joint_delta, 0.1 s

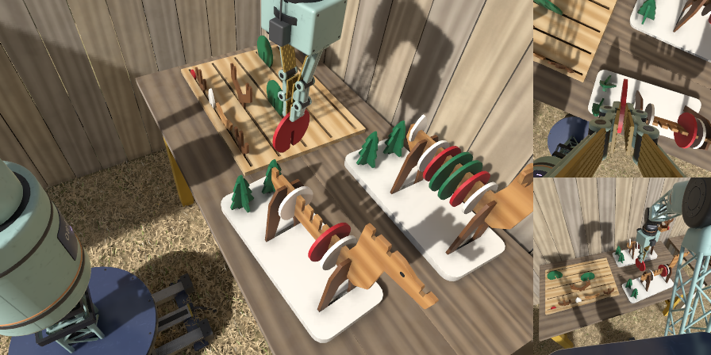R joints 16 22 109 2 49 -32, 678 -176 370, 1 2 -100, 26 -96 -2, 7. Torso joints 128. Base. Camera 336 -698 875, 31 57 -76, 89 -46 1

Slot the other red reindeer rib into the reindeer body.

R544499490487512519493
